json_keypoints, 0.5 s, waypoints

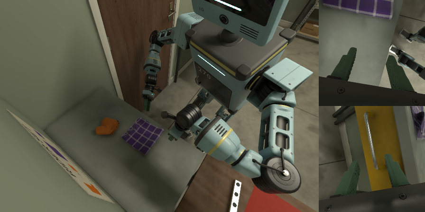R 397 -210 748, 58 65 -49, 50 19 85, 45. L 419 107 933, 6 -19 -98, -94 -34 0, 53. Base. Camera 676 335 1617, -34 -48 -81, -83 56 2
{"right": {"points": [327.3, -287.4, 807.3, 381.3, -216.0, 721.0, 413.5, -203.5, 775.9]}, "left": {"points": [411.8, 129.2, 1050.4, 384.9, 94.3, 932.9, 453.9, 119.0, 932.6]}, "base": [0.0, 0.0, 0.000]}

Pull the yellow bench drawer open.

{"right": {"points": [378.2, -229.7, 764.6, 432.1, -158.6, 678.1, 464.5, -146.0, 732.9]}, "base": [0.2, 0.0, 0.000]}
